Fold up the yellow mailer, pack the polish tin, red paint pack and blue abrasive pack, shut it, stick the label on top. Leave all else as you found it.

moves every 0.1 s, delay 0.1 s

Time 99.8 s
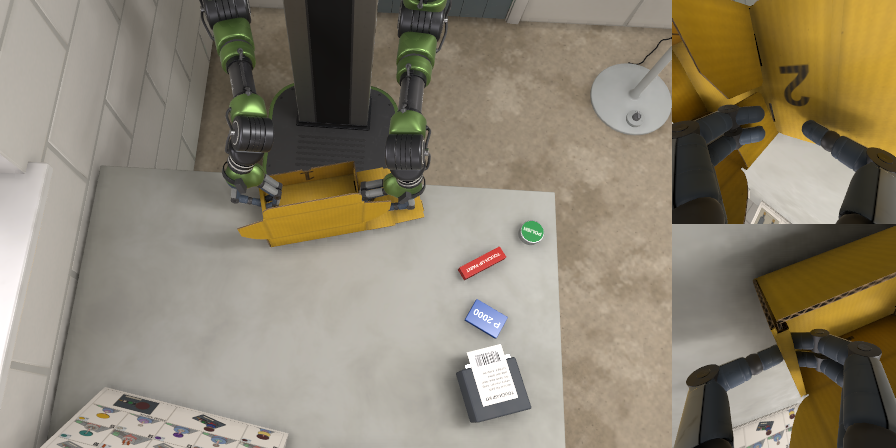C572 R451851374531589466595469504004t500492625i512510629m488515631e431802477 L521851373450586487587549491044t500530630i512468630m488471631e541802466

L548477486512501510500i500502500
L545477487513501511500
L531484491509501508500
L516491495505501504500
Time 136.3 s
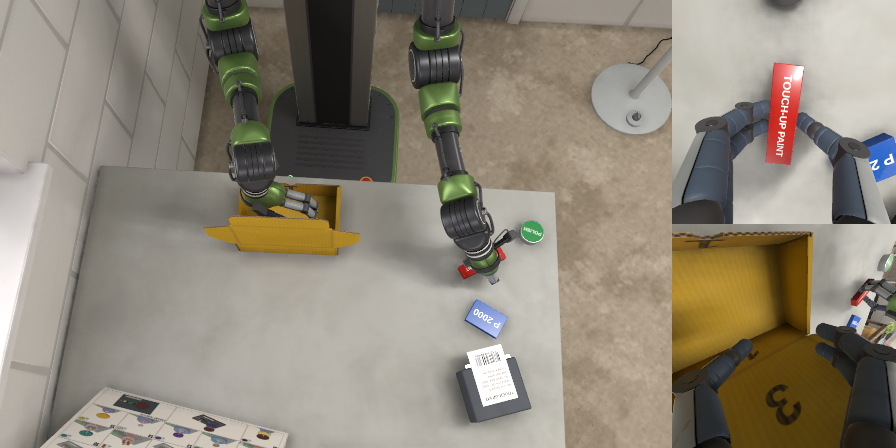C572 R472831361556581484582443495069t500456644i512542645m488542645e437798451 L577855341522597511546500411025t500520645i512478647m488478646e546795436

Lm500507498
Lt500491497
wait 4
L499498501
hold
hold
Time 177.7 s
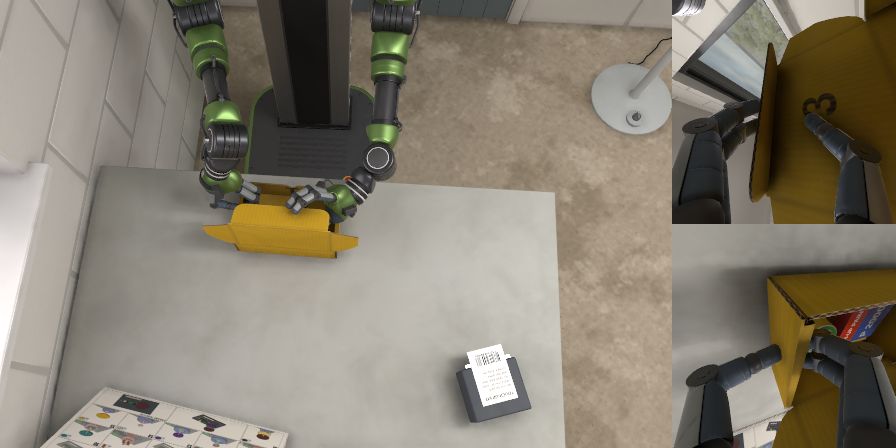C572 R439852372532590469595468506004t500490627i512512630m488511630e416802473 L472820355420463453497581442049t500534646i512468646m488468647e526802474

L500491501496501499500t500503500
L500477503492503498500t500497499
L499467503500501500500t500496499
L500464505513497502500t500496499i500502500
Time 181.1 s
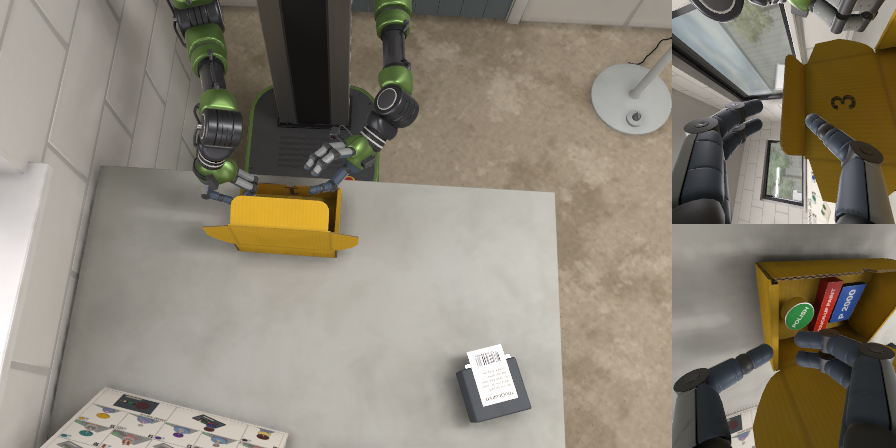C572 R438837372533589469594468506021t500481629i512519630m488518630e416802471 L483805373424477440498594465047t500533645i512469647m488468646e525798499

hold
hold
hold
hold
R499500501
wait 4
Rt500494506i500505506m500505506
Rt500478516i500521515m500521515
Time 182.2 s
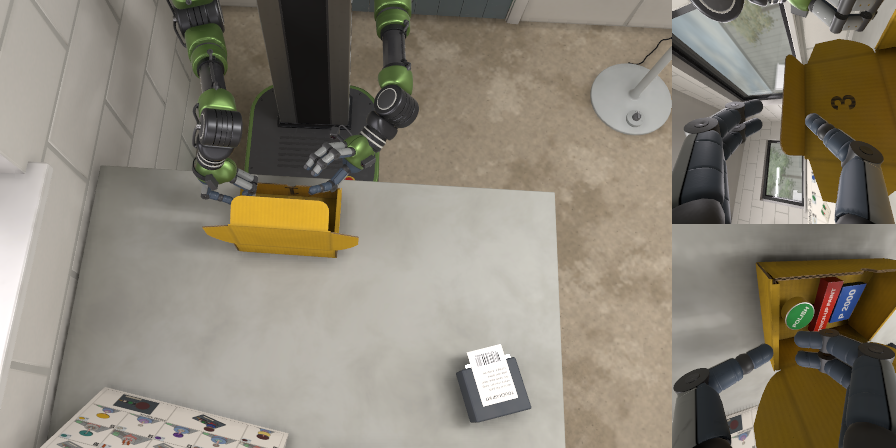C572 R438837372533589469594468506021t500480629i512519630m488519630e416802471 L483805373424477440498594465047t500533645i512469647m488468646e525798499

Rt500458517i500541517m500541517
Rt500452510i500547510m500547510
Ri500533503m500533503
Rt500482498i500518498m500518498
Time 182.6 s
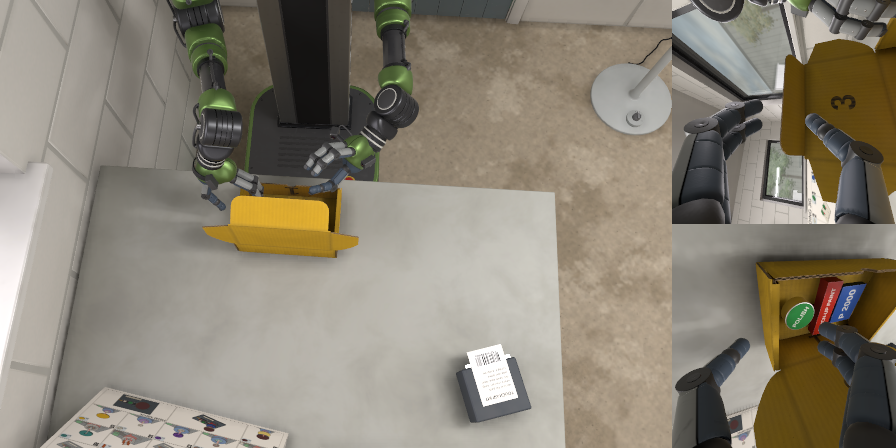C572 R438837372533589469594468506107t500436647i512561648m488561648e416802471 L483805373424477440498594465047t500533645i512469647m488468646e525798499

Rt500493499i500508499m500508499
Rm500505499
R500499501500501499500t500503500i500497500m500497500 L500500501501499501500t500503500i500496500m500497500
R499495501498510492500t500512500i500488500m500488500 L503502498510495506500t500512500i500488500m500488500
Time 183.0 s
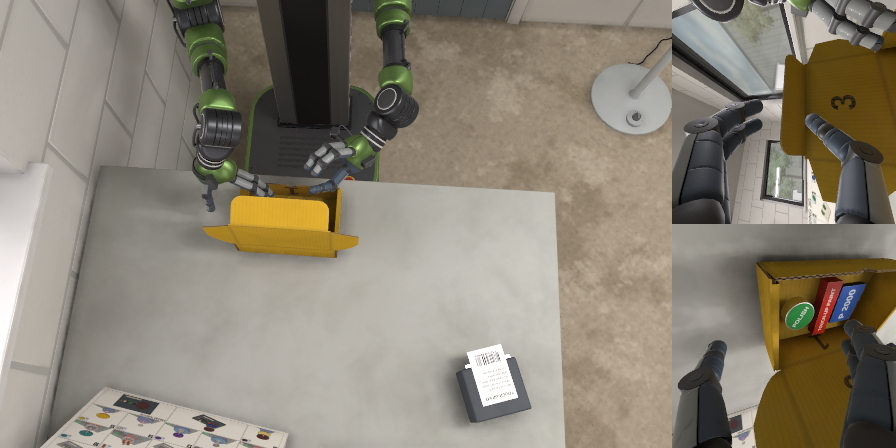C572 R438837372533589469594468506126t500425646i512574647m488574647e416802471 L483805373424476440498594465047t500533645i512469647m488468647e525798499

R498490502496521483500 L506504496520490512500t500513500i500486500m500486500
R498486503494530476500t500510499i500490499m500490499 L509506494528486516500m500489500
R498485503494533473500t500510499i500490499m500490499 L509506493532485518500t500505500
R498484502495534472500t500511500i500489500m500489500 L510506492533484518500
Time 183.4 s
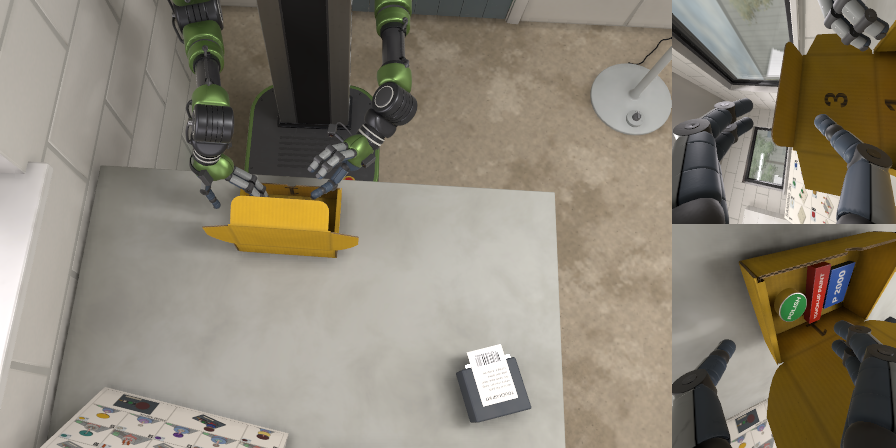C572 R438834372540581456585450486105t500438646i512560647m488560647e415802477 L485807371434482427488598487072t500545645i512456647m488456647e526797501

R499484502496534472500t500512500i500488500m500488500 L510506491533484519500
R499484501498533471500t500503500i500498500m500498500 L510507490533484519500
R500484501499533471500t500511500i500492500m500491500 L510506490533484519500
R499484501501533471500t500505500i500496500m500496500 L510506490533484518500
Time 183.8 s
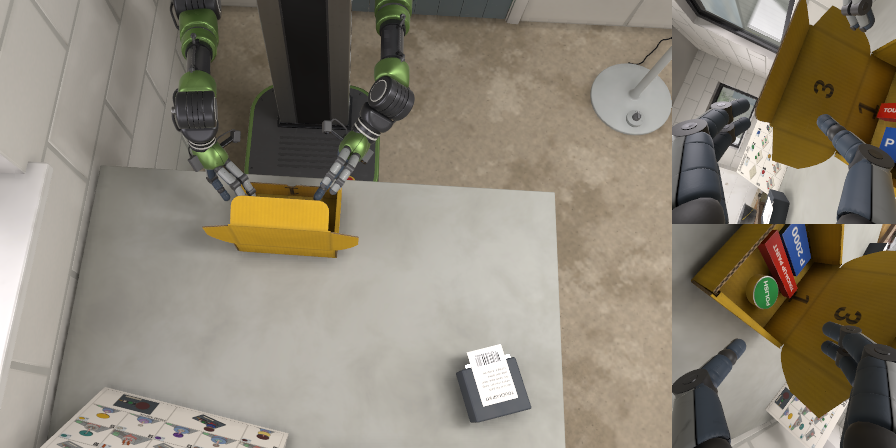C572 R438828372543564436553425460084t500448646i512550647m488550647e414802484 L489810367451501413466592521074t500546645i512455647m488455647e527798498

R500483501502533471500t500510500i500492500m500492500 L511505490533484518500
R500483502504532471500t500501500i500499500m500499500 L511505490533485518500
R500483501506532470500t500499500m500501500 L511505489533484519500
R499484500508531470500m500502500 L511505489533484519500
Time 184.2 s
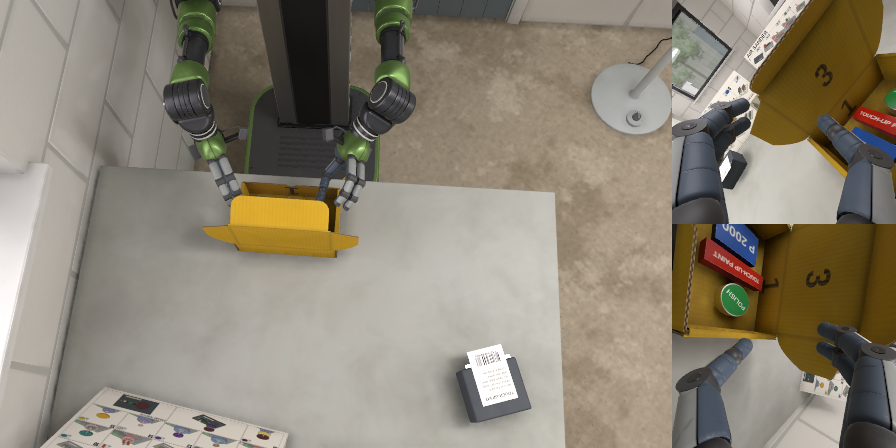C572 R438822372535552422506416446071t500456646i512544647m488544647e414801489 L493812364465528411442568544074t500546645i512455647m488455647e526800489

R498486498510531470500 L511506489533484519500
R496490494512530471500 L511506489533485519500
R493494491514529471500 L511506488533485518500
R491497488516528471500 L511506488533484518500
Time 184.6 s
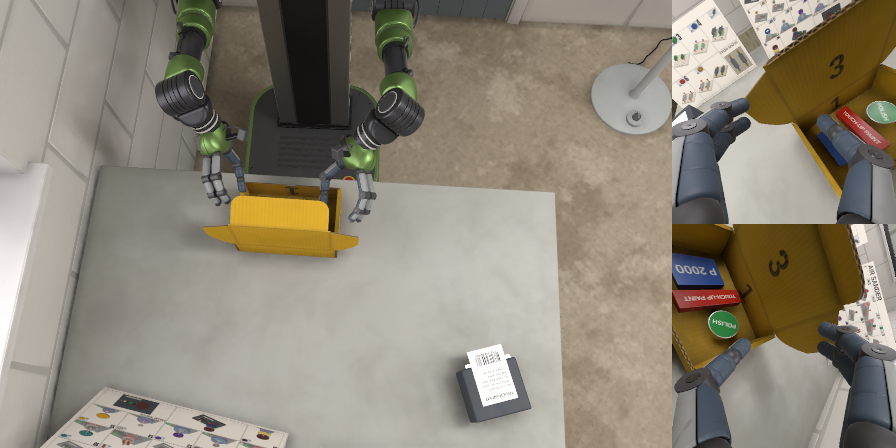C572 R437818370523552418457430443074t500454646i512545647m488545647e415801488 L496815360471554421421533551074t500546645i512455647m488455647e525802476

R490498488518527471500 L511505488532485517500
R490498487520526471500 L508504493523489513500
R490498487520526471500 L504501497512494507500
R490498487521525471500
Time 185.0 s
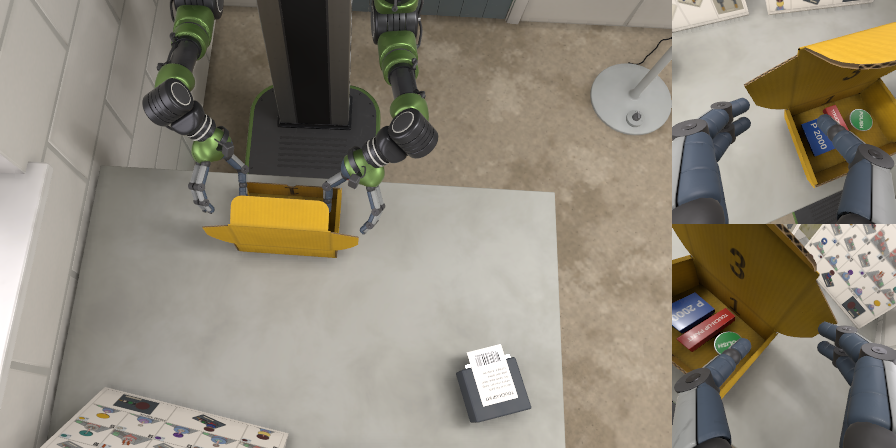C572 R433817365517563424421463452074t500454646i512545647m488545647e415802481 L500817356471573438410501544074t500546645i512455647m488455647e526802465

R490498489521524472500
R492499492515517479500 L500499502
R496499496508509488500
hold
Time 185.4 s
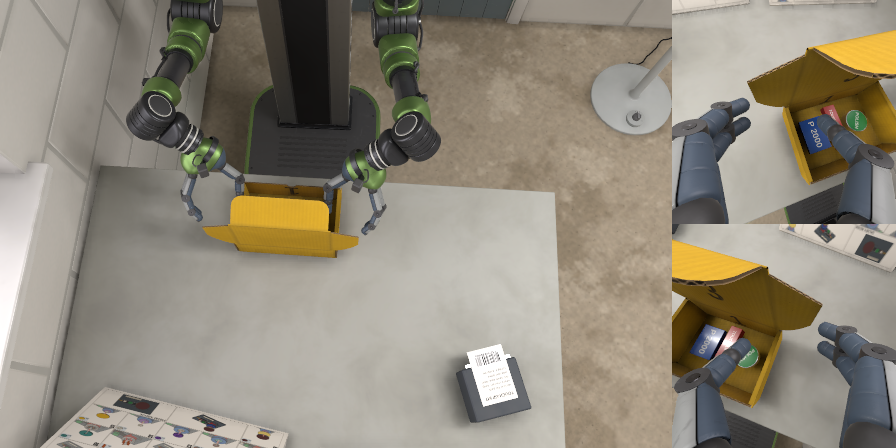C572 R430817362520573434405499470074t500454646i512545647m488545647e415802474 L500817356471573439410500543074t500546645i512455647m488455647e526802465

hold
hold
hold
R500503490 L498502490
R500506479 L496505480
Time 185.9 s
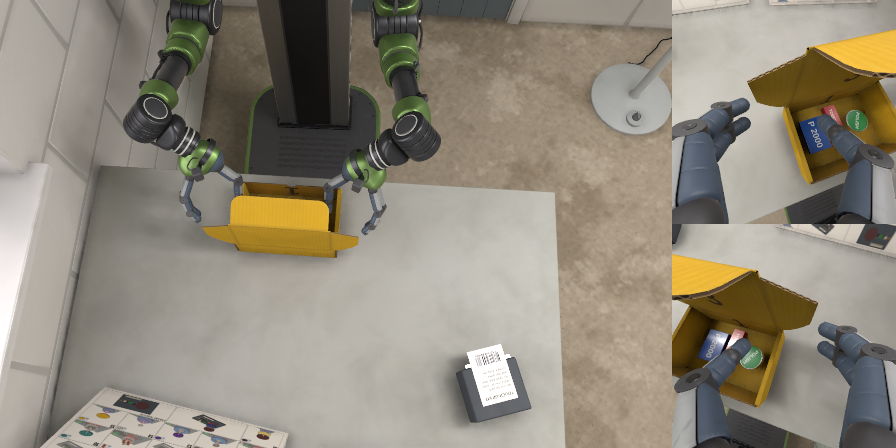C572 R430817362520573435404501471074t500454646i512545647m488545647e415802474 L500817356471573439410500543074t500546645i512455647m488455647e526802465

R500508470 L495508471
R501508469t500503500i500497500m500497500 L494508471500499500500t500497500i500503500m500503500
R504505478t500507500i500495500m500495500 L493506480t500493500i500505500m500505500
R507502490500501500500t500503500i500497500m500497500 L491502491500498500500t500497500i500503500m500503500
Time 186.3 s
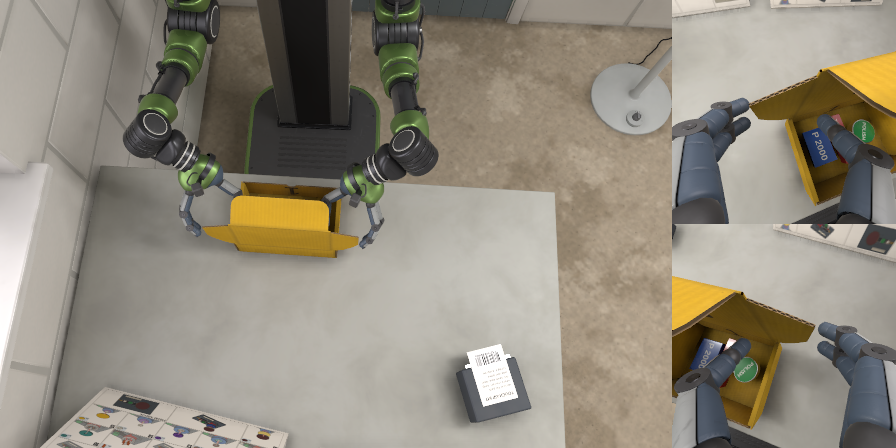C572 R430820352520573435404501471072t500455646i512544647m488544647e413801465 L498820347471574439409500542072t500545645i512456647m488456647e526801457

R509499499499504500500i500499500 L490499500499496501500t500496500i500505500m500504500
R510499503499507500500t500508499i500493500m500493500 L491498504499494501500t500493500i500506500m500506500
R509499504498511500500t500503500i500497500m500497500 L491499505498489501500t500497500i500503500m500503500
R508499504498515500500t500505500i500495500m500495500 L493500505498485500500t500497500i500502500m500503500
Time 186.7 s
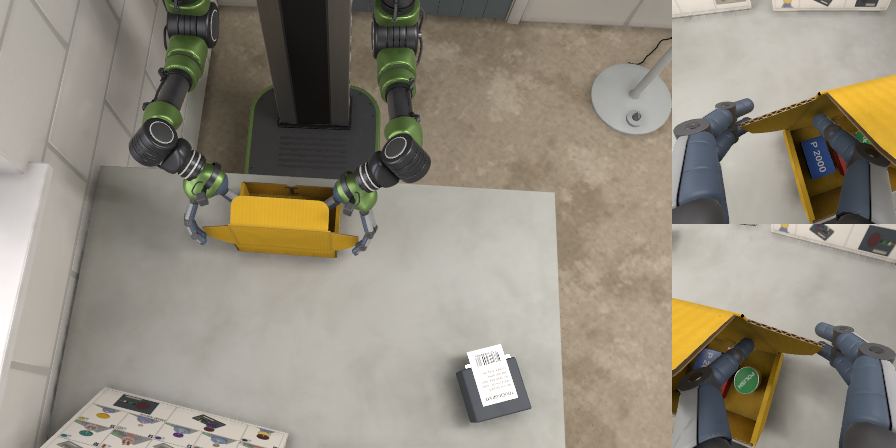C572 R433821350517573434403501476062t500461645i512539647m488540647e414801467 L495820346474573437407500538061t500539645i512461647m488460647e525801459

R507500507498521500500t500504500i500495500m500501500 L494500507498478500500t500488498i500509499m500510499
R506500509498527500500t500506499m500495499 L495500510498473500500t500478495i500517497m500519497
R507500511499531500500t500516497i500488498m500486498 L495500512499469500500t500475493i500519496m500522496
R507499511500534500500t500525493i500482496m500477496 L494499512500467500500t500480493i500517496m500523495
